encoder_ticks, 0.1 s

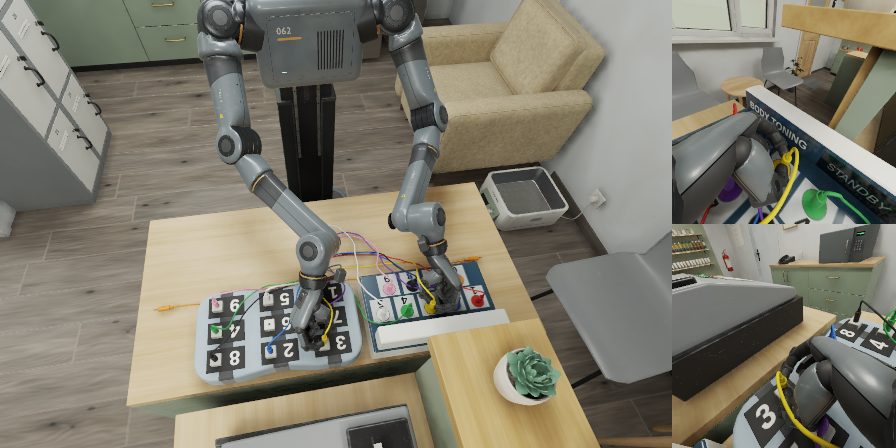R joints 47 9 -42 50 -6 -56 131, 782 -74 92, 53 40 -74, 49 -86 -12, 0, tips 14 35 107, 25 56 110, 6 45 63, -14 43 56. L joints 31 26 -34 74 1 -54 117, 742 202 90, 50 -44 -74, -54 -83 13, 0, tips 14 -35 108, 25 -56 111, 6 -45 63, -14 -43 56. Torso joints 768. Base. Camera 1006 -110 945, -53 12 -84, 18 98 3
2578,2155,1564,2622,1979,1411,3535,0,14,35,107,25,56,110,6,45,63,-14,43,56,2399,2345,1661,2893,2065,1429,3377,0,14,-35,108,25,-56,111,6,-45,63,-14,-43,56,768,0,0,2048

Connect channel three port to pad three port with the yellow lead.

2580,2153,1564,2616,1980,1414,3535,0,20,54,97,23,38,97,6,45,63,-13,43,56,2398,2342,1659,2884,2063,1437,3380,0,20,-54,97,24,-36,96,6,-45,64,-14,-43,56,768,0,0,2048
